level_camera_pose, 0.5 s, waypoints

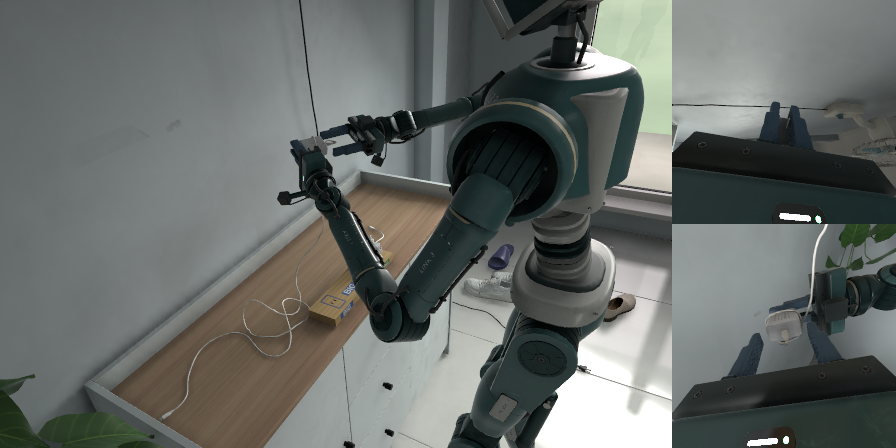R -45 417 1112, -89 0 -45, 43 29 -85, 62. L -129 412 1084, -41 -31 86, 12 -95 -28, 14. Base. Camera 809, -4 50 86, 100 8 0
R489604528411500455543529415062 L468603521459469586512405472014 B500500500

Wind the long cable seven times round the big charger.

R489604528411500455543529415056 L470603522459469586512405472000
